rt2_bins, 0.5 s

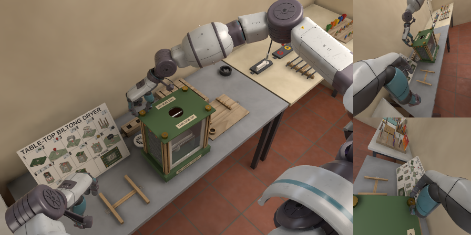R 760 124 297, -1 0 -100, 49 87 -1, 13, tips 12 35 152, 25 81 156, 9 56 87. L 458 521 439, 0 0 -100, -70 71 0, 77, tips 21 -9 154, 30 -106 155, 6 -107 154. Base. Camera 11 572 1241, 50 -43 -75, -65 -76 0

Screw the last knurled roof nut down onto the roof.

0 128 128 128 128 128 128 219 128 123 129 128 133 129 128 128 128 128 128 128 128 128 128 91 128 128 128 128 128 128 128 128 128 128 128 128
